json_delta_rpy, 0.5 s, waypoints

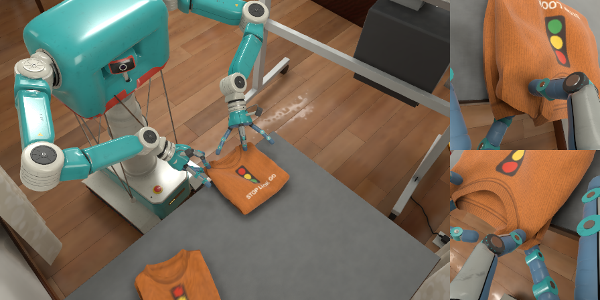R 527 -85 800, 65 47 -60, -24 -62 -74, 1, tips 0 -8 125, 81 0 120, 0 6 128, -75 0 122. L 582 51 801, 65 -52 -56, 35 -44 82, 15, tips 0 14 117, 90 0 113, 0 -15 118, -88 0 115. Base. Camera 1006 -577 1841, -37 46 -81, 78 63 0

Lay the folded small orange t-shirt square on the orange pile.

{"right": {"position": {"x": 0.0, "y": -0.3, "z": -0.1}, "grip": 0.00, "thumb": {"thumb_x": 0.0, "thumb_y": 21.1, "thumb_z": -13.0}, "index": {"index_x": 4.1, "index_y": 0.0, "index_z": -2.6}, "middle": {"middle_x": 0.0, "middle_y": -32.5, "middle_z": -21.0}, "ring": {"ring_x": -1.1, "ring_y": 0.0, "ring_z": 0.0}}, "left": {"position": {"x": 0.3, "y": 4.6, "z": 5.9}, "rotation": {"roll": -2.2, "pitch": -1.0, "yaw": 1.1}, "grip": 0.16, "thumb": {"thumb_x": 0.0, "thumb_y": 2.6, "thumb_z": 5.3}, "index": {"index_x": -8.1, "index_y": 0.0, "index_z": 5.6}, "middle": {"middle_x": 0.0, "middle_y": -1.4, "middle_z": 4.0}, "ring": {"ring_x": 6.2, "ring_y": 0.0, "ring_z": 3.3}}, "base": {"forward": 0.1, "left": 0.0, "turn_left": 0.0}}
